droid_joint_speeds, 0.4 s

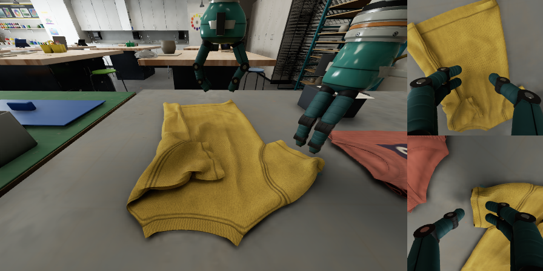R joints 75 71 -62 121 86 -83 -58, 397 -207 51, -5 6 -100, -56 82 8, 34, tips 0 -27 146, 12 25 147, -12 25 146. L joints 117 27 -95 70 -75 73 -37, 545 -39 109, 7 -1 -100, -22 -98 0, 45, tips 0 32 146, 12 -30 147, -12 -31 146. Torso joints 443. Base. Head 0 35. Camera 193 0 199, 82 0 -57, 0 -100 0

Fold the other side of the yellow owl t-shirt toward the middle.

[-0.11, -0.05, -0.06, -0.04, -0.14, 0.09, -0.01, 0.73, 0.000, 0.000, 0.000, 0.000, 0.000, 0.000, 0.000, 0.000, 0.000, 0.00, 0.00, 0.00, 0.00, 0.00, 0.00, 0.00, 0.64, 0.000, 0.000, 0.000, 0.000, 0.000, 0.000, 0.000, 0.000, 0.000, 0.000, 0.000, 0.000, 0.000, 0.00, 0.00]
